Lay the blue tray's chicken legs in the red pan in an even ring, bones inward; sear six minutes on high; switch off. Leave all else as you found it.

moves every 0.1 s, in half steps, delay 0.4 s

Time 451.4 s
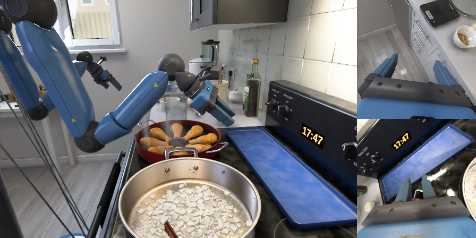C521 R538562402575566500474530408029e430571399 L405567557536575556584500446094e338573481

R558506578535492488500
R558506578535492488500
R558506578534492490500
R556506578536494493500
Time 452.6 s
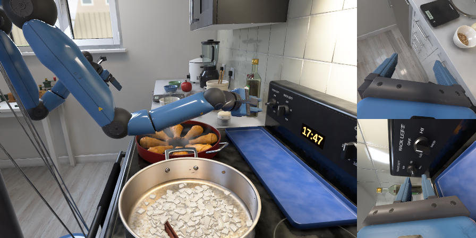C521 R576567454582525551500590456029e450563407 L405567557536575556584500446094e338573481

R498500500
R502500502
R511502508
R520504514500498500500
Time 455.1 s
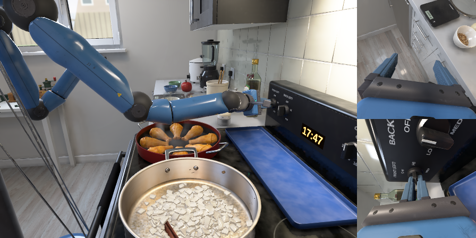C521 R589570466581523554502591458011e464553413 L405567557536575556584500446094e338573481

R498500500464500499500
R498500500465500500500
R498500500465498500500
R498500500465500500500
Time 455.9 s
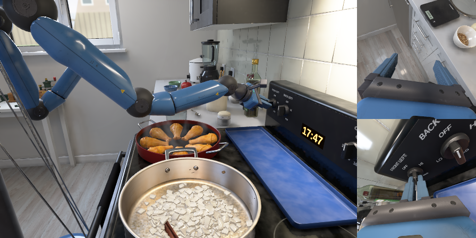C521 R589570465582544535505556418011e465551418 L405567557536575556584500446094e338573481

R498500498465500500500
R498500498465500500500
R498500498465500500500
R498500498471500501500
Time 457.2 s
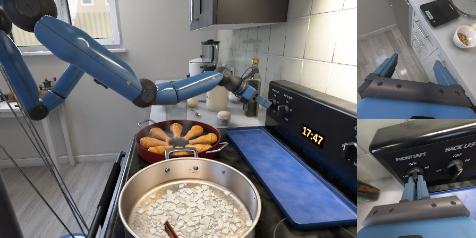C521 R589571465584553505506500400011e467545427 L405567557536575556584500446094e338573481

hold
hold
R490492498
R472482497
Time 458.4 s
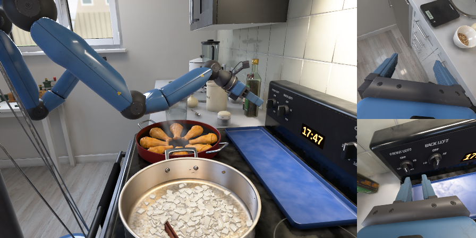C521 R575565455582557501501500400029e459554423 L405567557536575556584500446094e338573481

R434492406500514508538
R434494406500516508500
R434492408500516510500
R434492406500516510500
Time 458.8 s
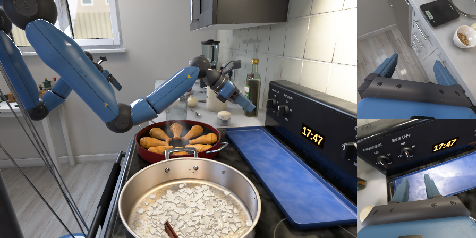C521 R560564435578562493490501400049e449563415 L405567557536575556584500446094e338573481

R432492406500514508500
R432494406502514509500
R434494408502516509500
R434492406502516511500
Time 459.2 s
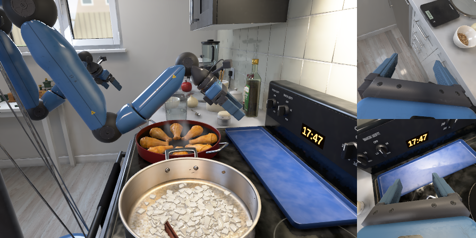C521 R546562415572567485480500402080e440568408 L405567557536575556584500446094e338573481

R439494415502514509500
R450494429501512506500
R466496453499508506500
R486498479
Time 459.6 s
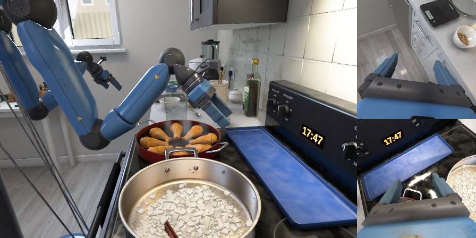C521 R531560395566572479469501405080e433571402 L405567557536575556584500446094e338573481

hold
hold
hold
hold
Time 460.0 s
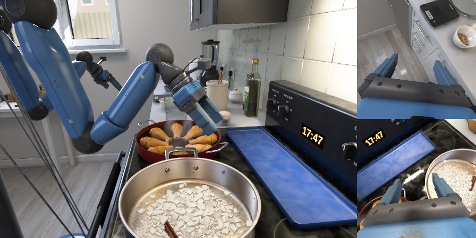C521 R521559382561575476463500407080e429572398 L405567557536575556584500446094e338573481

hold
hold
hold
hold
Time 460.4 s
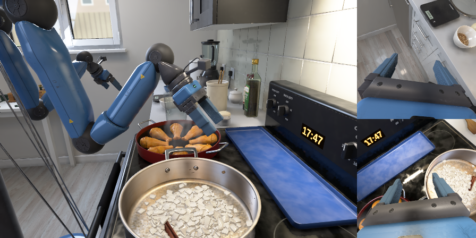C521 R521559382561575475463499407080e429572398 L405567557536575556584500446094e338573481

hold
hold
hold
hold
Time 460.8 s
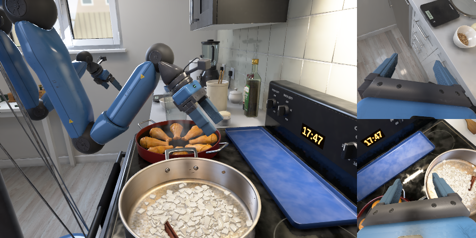C521 R521559382561575475463499407080e429572398 L405567557536575556584500446094e338573481

hold
hold
hold
hold
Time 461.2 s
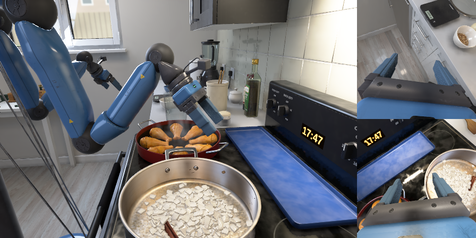C521 R521559382561575475463499407080e429572398 L405567557536575556584500446094e338573481

done
